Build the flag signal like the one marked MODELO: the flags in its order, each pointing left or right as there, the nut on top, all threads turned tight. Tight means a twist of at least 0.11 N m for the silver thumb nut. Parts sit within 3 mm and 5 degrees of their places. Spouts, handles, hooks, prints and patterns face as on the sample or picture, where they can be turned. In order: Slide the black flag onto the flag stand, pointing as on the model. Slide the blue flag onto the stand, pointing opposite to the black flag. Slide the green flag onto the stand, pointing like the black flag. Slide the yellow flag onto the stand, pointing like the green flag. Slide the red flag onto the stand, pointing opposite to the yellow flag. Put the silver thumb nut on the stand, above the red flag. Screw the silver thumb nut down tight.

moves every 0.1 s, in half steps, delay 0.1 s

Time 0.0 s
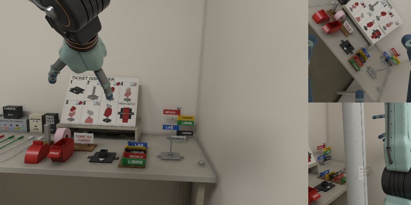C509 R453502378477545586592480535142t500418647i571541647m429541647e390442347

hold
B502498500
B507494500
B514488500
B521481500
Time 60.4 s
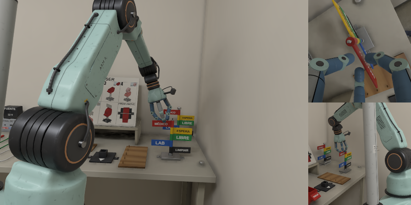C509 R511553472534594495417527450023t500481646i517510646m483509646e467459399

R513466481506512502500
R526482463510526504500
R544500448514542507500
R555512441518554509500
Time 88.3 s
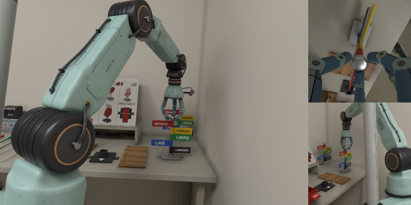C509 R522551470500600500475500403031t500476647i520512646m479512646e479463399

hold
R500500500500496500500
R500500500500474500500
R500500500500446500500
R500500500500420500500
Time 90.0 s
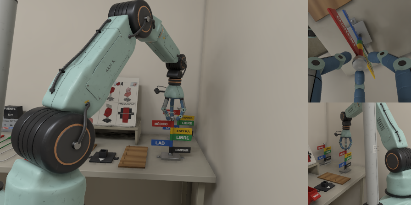C509 R522551471500600500579500561032t500476647i521512646m479512646e479463399

R500500500500392500500
R500500500500394500500
R500500500500394500500
R500500500502392500500
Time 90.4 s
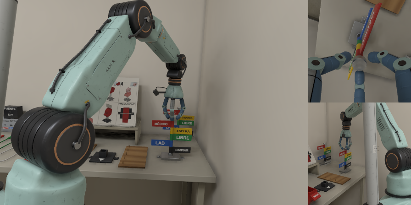C509 R522551471500600500511500599032t500476647i521512646m479512646e479463399

R500500500502392500500
R500500500500392500500
R500500500500392498500
R500500500500392498500
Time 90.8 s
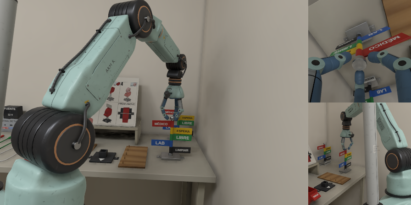C509 R522551471500600500436500576032t500476647i521512646m479512646e479463399

R500500500500394500500
R500500500500392500500
R500500500500392500500
R500500500500394500500
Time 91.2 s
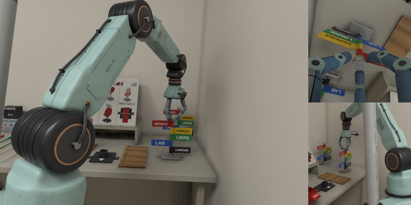C509 R522551471500600500400500506032t500476647i521512646m479512646e479463399

R500500500500396500500t500505500i497498500m504498500
R500500500502410500500
R500500500502430500500t500505500i497498500m504498500
R500500500500460500500t500505500i497498500m504497500
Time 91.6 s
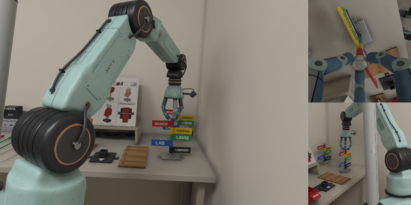C509 R522551471500600500420500440026t500480647i519511646m482511647e479463399

R500500500t500501500i497498500m504497500
Ri496498500m504497500
Rt500506498i495497498m506497497
R500500500t500514493i486492492m515492491
Rt500521489i478487485m523487484
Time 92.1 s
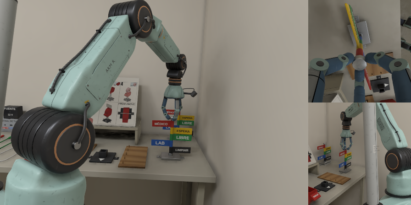C509 R522550471500600500427500431022t500481647i517510647m484509647e479463399

R500500500500504500500t500521488i477486484m524486483
R500498500500526500500t500520489i477487485
R500498500500554500500
R500498500500582500500i477489486m523485484
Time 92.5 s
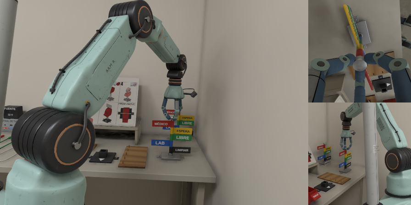C509 R522551471500600500422500437018t500483646i516508645m486509646e479463399

R500498500500598500500t500519490
R500498500500606500500
R500498500500608500500
R500498498500606500500
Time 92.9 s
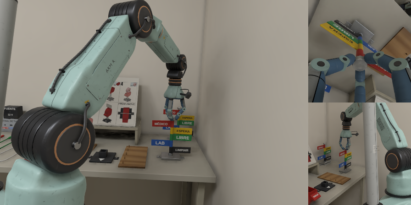C509 R522551471500600500400500501018t500483646i516508645m486509646e479463399

R500498498498608500500
R500498498498610502500
R502498498500608500500
R502498498500608500500i476490486m522484484
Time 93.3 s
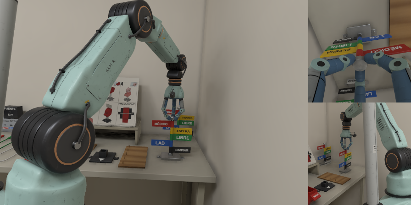C509 R522551470500600500432500573018t500483646i516508645m486509646e479463399

R500498498500608500500
R500498498500608500500
R500498498500606500500
R502498498500606500500
